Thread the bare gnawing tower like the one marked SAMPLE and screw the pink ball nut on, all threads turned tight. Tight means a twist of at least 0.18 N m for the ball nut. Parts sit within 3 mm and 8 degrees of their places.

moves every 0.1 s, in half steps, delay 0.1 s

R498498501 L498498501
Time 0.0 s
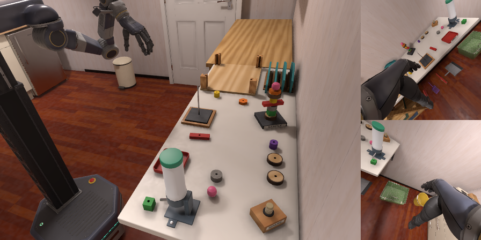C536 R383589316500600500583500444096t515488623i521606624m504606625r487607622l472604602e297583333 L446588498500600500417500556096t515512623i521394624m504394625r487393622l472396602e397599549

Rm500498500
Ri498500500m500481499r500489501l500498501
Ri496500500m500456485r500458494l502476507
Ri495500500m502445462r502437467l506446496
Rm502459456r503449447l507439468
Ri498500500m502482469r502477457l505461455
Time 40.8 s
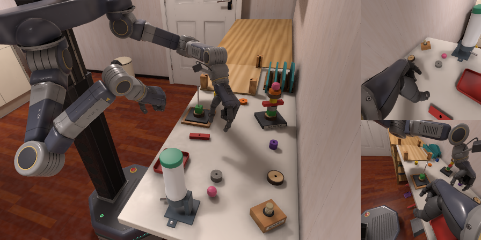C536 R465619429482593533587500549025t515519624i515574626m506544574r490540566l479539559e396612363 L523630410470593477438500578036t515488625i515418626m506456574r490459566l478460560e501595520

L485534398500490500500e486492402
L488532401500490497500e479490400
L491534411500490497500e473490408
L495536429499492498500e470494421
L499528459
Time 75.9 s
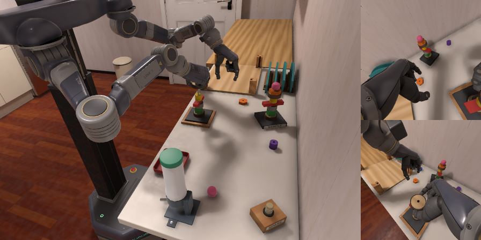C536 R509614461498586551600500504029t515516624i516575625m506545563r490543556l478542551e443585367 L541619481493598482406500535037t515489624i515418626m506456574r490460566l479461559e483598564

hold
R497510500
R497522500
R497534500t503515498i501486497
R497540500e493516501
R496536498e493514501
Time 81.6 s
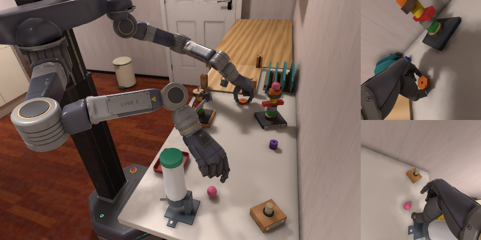C536 R512631361500600500570500428041t516508624i515585625m506544574r490541566l479539560e419575351 L563653487504598520402500521021t515480624i515431625m506456573r490460564l479461558e492601549

L497468500i502514497m500500497r500500497l501499497
L498476501m500500497r500500497
Lm500500497r500500497l500500498
L498498501m500500497r500500497l500500498
hold
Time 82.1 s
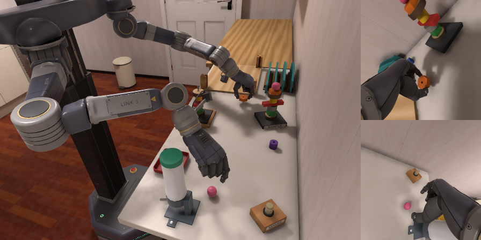C536 R512631361500600500570500428041t516508624i515585625m506544574r490541566l479539560e419575351 L563649487504598520402500521020t515479624i515431625m506456567r491460560l479460554e493598550

Lm500500497r500499497l500499498
Rt499498501i501503501m500500504
Rt499492501i503510501m499505523 Lm500500497l500499498
Rt500485500i506516500m499528544 Lm500499498r499499499l500499499
Rt500483498i506516498m500552543
Ri506510498m501555526
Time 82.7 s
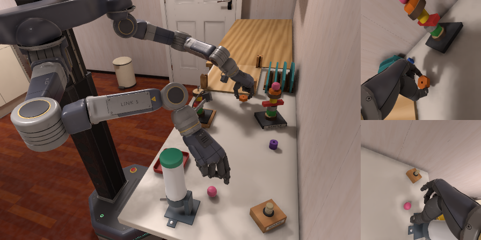C536 R512631361500600500570500428067t515497625i519599626m505557610r490541566l479539560e419575351 L563649487504598520402500521020t515479624i515431625m506456563r490459557l478459551e493598550

Rm501537507 Lr500498499
Rm501517500
hold
hold
hold
Rt500510501i500492501m500495500 L489482496500502500500
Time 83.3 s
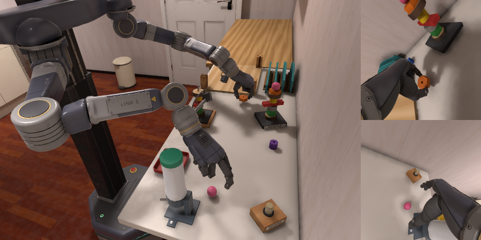C536 R512631361500600500570500428096t515488623i524605624m506606625r490541566l479539560e419575351 L563649487504598520402500521021t515479624i515431625m506455563r490457556l478459551e493598550

Rt500517501i500485501m500488500 L478464492500506500500
Rt500516501i500486500m500488500 L464440485500512500500
Rt500513500i500489500m500488500 L453424482500516500500e507472515
Rt500513500i500488500m500488500 L449416480500516500500e510466512
Rt500507500i500488500m500488500 L448414478500516500500e512464508
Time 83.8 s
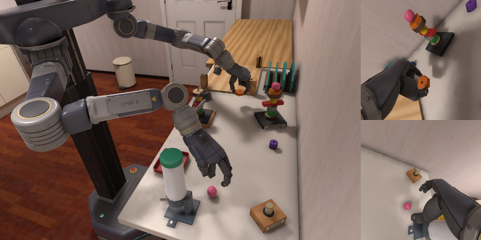C536 R512631361500600500570500428070t515506624i524589625m506593625r490541566l479539560e419575351 L556637483506598520404500529021t515479624i515431625m506455563r490457556l478459551e493594552

Rt500506500i500495500m500488500 L448414478500518500500e513464503
Rt500503500i500497500m500495500 L448416478501518502500e514462498
Rt500499500i500499500m500499500 L443424475501520502500e513466497
Rt500503500i500496500m500499500l500500499 L434436471498522501500e510474494
Rt500501500i500499500m500498500l500501500 L421462467498526501500e506488495
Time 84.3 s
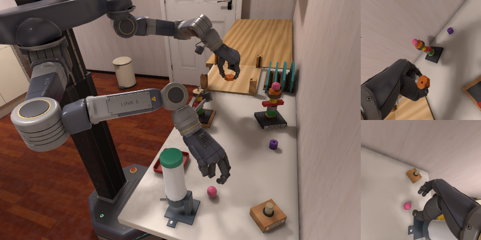C536 R512631361500600500570500428050t515515624i524578625m506580625r490541566l479539560e419575351 L540613476510598518412500547021t515479624i515431625m506455563r490457556l478459551e497583554

Rt500505500i500498500m500497500l500500499 L410488463500530500500e504500492
Rt501500500i500501500l501500500 L408498462500530500500e504506486
Rt500499500 L412500464501528502500e507506484
L429500471501524502500e508500485
L451500479500516500500
